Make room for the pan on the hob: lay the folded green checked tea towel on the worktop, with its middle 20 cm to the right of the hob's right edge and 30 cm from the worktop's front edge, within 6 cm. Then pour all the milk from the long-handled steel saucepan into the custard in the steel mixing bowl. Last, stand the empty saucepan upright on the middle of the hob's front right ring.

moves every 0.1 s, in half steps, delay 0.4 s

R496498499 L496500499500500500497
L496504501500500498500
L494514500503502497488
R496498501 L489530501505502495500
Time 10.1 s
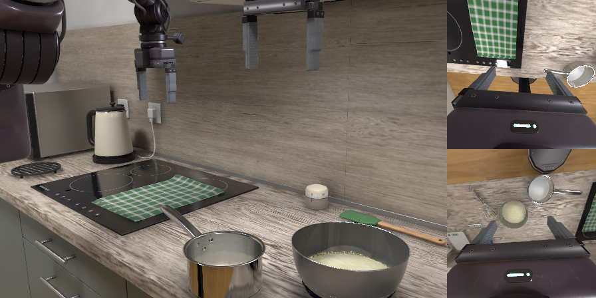C512 R526503425500600500431500572110e472430369 L462526529500600500569500428110e386445527

L485548500506504493483
L486568505509506490500
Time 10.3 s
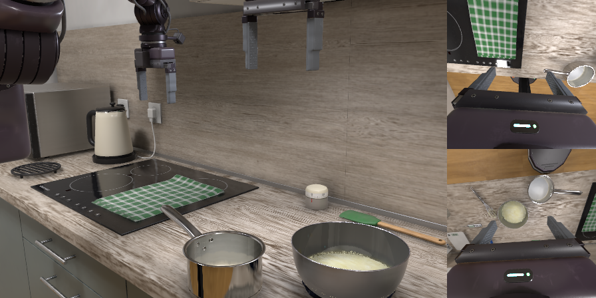C512 R526503425500600500431500572110e472430369 L462526529500600500569500428110e386445527

L487586511512508487488
L491598518514508485500
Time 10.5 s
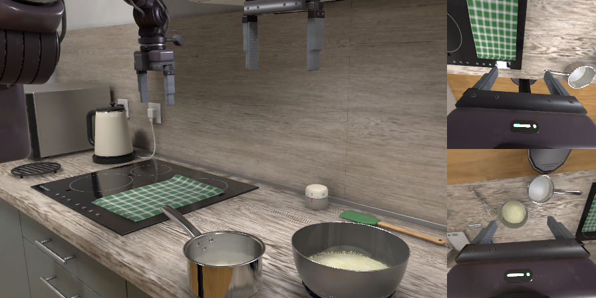C512 R526503425500600500431500572110e472430369 L461529529502600502568500427098e385446529

L497600526517508484495e494566538
L505602536517510484500e499572537
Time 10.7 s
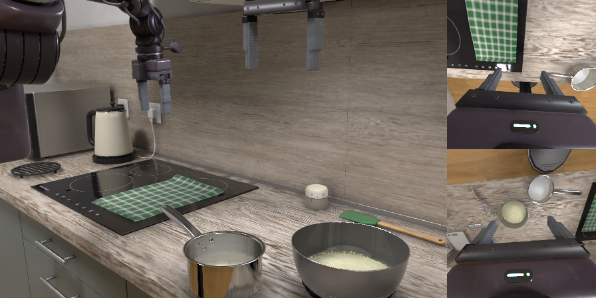C512 R526503425500600500431500572110e472430369 L460534529504600504567500426083e384448531

L513600545515510483500e499586535
L516596550517508484500e494588531
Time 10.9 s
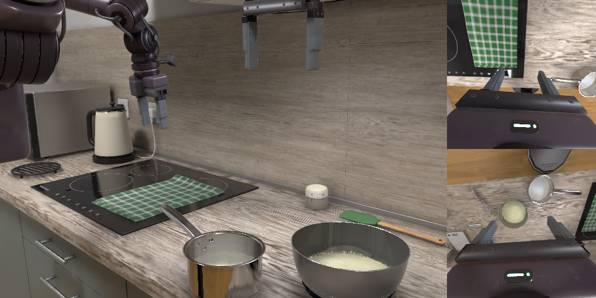C512 R526503425500600500431500572110e472430369 L459544531510599509565500424072e382452534

L516590550517508484500e492586525
L515576545514508487500e494566515
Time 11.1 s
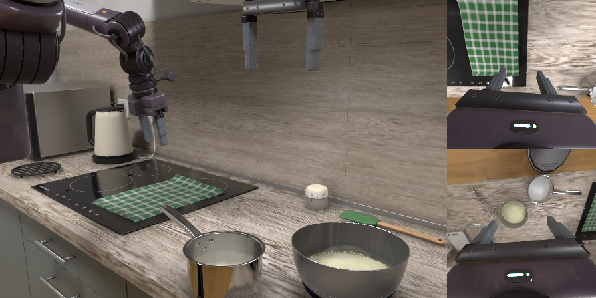C512 R526503425500600500431500572110e472430369 L460559535517597516562502421067e381463540

L513562536511506488500
L509544527508504492500
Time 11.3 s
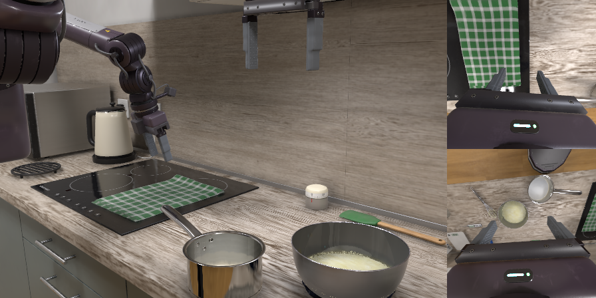C512 R526503425500600500431500572110e472430369 L462567539522596519560502420067e381467542

L506528518506504493500
L502514509
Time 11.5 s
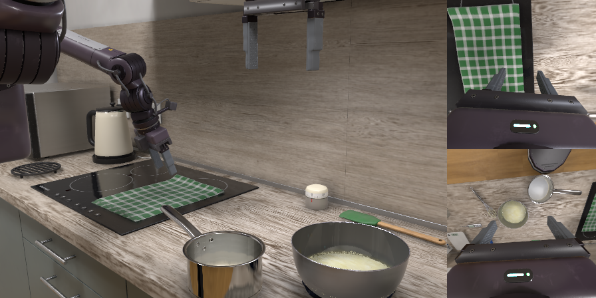C512 R526503425500600500431500572110e472430369 L464577544528593524558503418067e380477545

hold
hold
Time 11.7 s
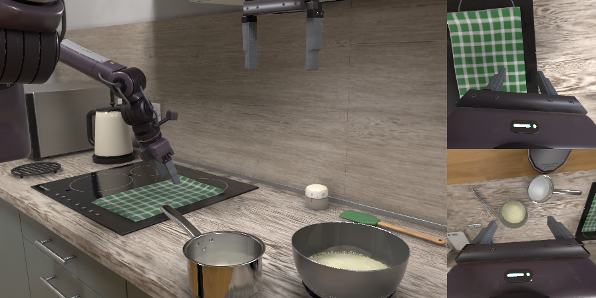C512 R526503425500600500431500572110e472430369 L465583548532591527556504417067e380482546

hold
hold
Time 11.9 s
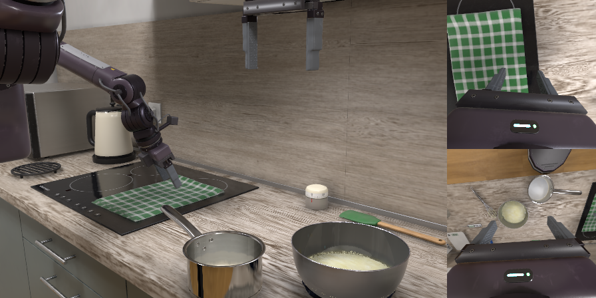C512 R526503425500600500431500572110e472430369 L466586550534590528555505417067e379485546

hold
L499498498
L497496497
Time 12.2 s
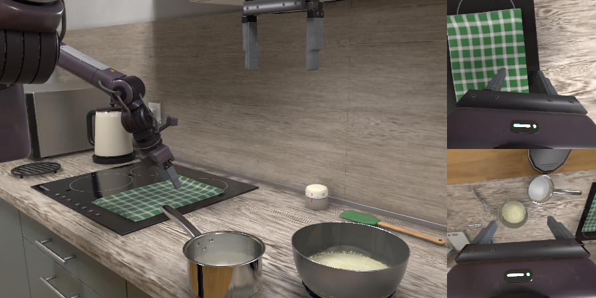C512 R526503425500600500431500572110e472430369 L466586550534590528555505417067e379485546

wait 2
L498500500
L500508502
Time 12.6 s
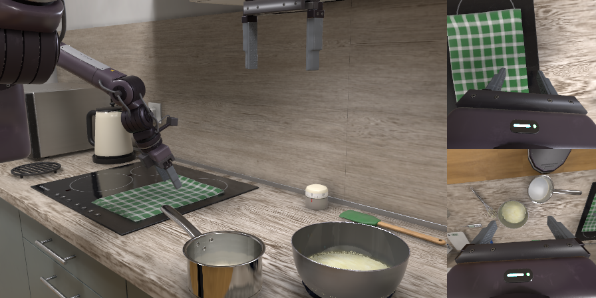C512 R526503425500600500431500572110e472430369 L466586550534590528555505417067e379485546

L499518504
L500532506500502500500
L502544509
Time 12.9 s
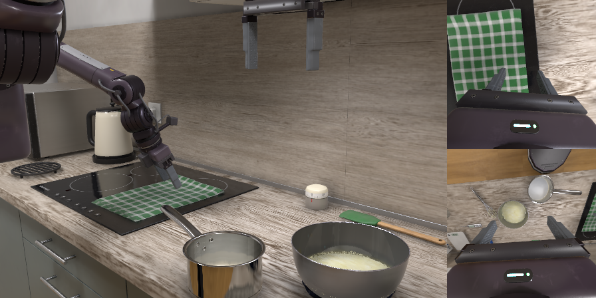C512 R526503425500600500431500572110e472430369 L466586550534590528555505417067e379485546

L502546509500502500500e518526494
L500538506e520516495
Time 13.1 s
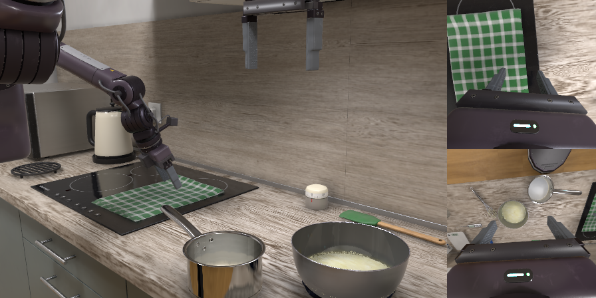C512 R526503425500600500431500572110e472430369 L466587550534590528555505417067e380486546

L500526502e513514497
L496520499
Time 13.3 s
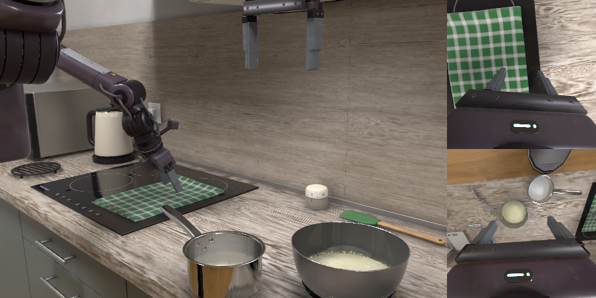C512 R526503425500600500431500572110e472430369 L467590550534590527555505416067e380487546

L496514499
L498506500e500514500
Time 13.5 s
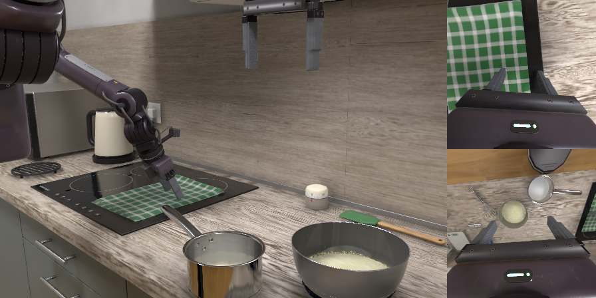C512 R526503425500600500431500572110e472430369 L467596552534590527554505416067e382490546

L498502500e498512501
hold
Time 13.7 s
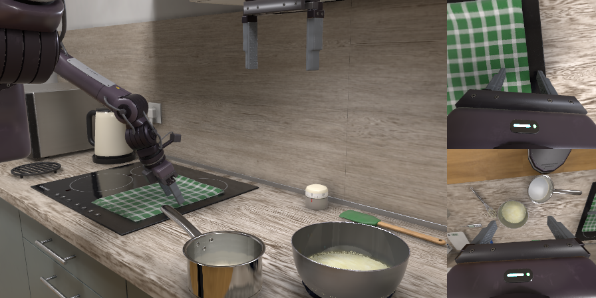C512 R526503425500600500431500572110e472430369 L467599552534590527554505416067e383491545

L498498500
hold
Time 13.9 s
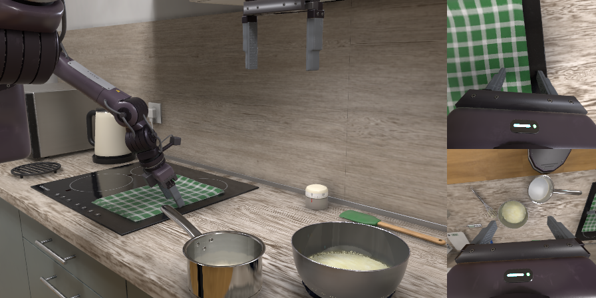C512 R526503425500600500431500572110e472430369 L467601552534590527554505416067e383493545

hold
L498504500
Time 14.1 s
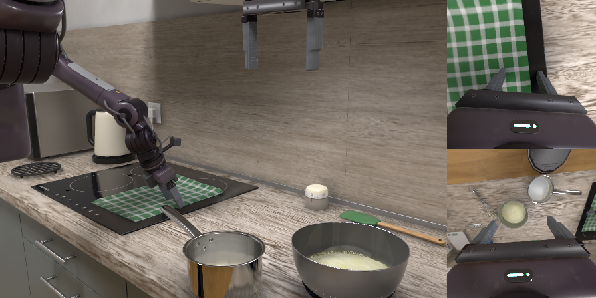C512 R526503425500600500431500572110e472430369 L467601552534590527554505416067e383494545

L498508500
hold
hold
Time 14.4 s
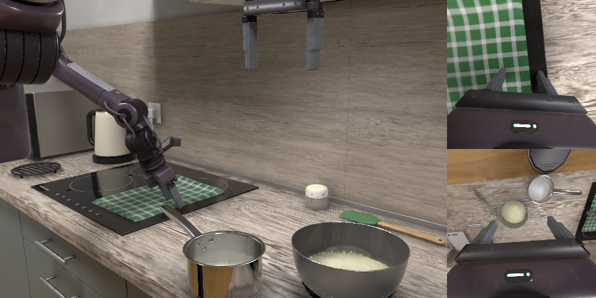C512 R526503425500600500431500572110e472430369 L467601552534590527554505416067e383494545

hold
hold
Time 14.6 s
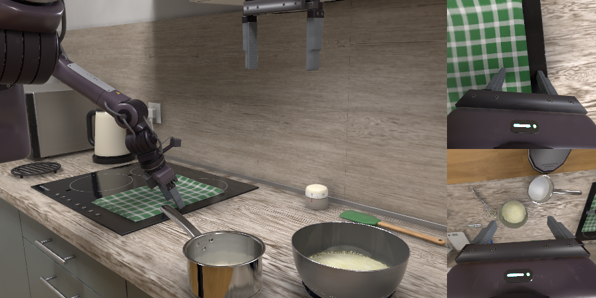C512 R526503425500600500431500572110e472430369 L467602552534590527554505416067e383494545

hold
L496500501
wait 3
L498506500
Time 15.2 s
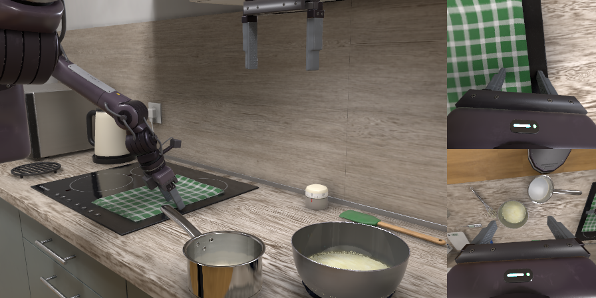C512 R526503425500600500431500572110e472430369 L467602552534590527554505416067e383495545

L498510500
hold
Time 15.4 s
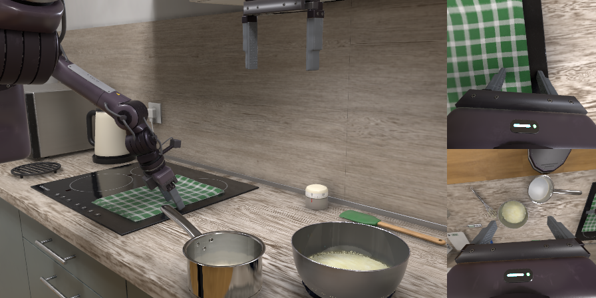C512 R526503425500600500431500572110e472430369 L467602552535590527554505416067e383495545

hold
hold
L496510501500500500488
